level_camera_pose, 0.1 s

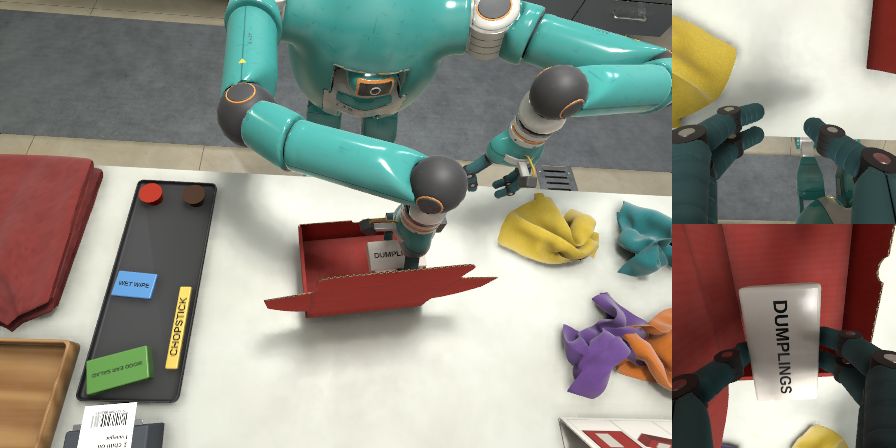R 157 624 244, 1 100 -1, -10 1 99, 51, tips 0 -34 145, 12 34 146, -12 34 146. L 338 606 384, 0 100 -5, -100 0 3, 34, tips 0 26 145, 12 -25 146, -12 -25 147. Base. Camera 742, 6 90 43, 100 -7 0
R539656311501600499490501599051t500500500i500500500m500500500 L585652346500600495400500503034t500500500i500500500m500500500 B500500500

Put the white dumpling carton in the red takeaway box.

R539656311501600499490501599036t500516497i500487498m500488498
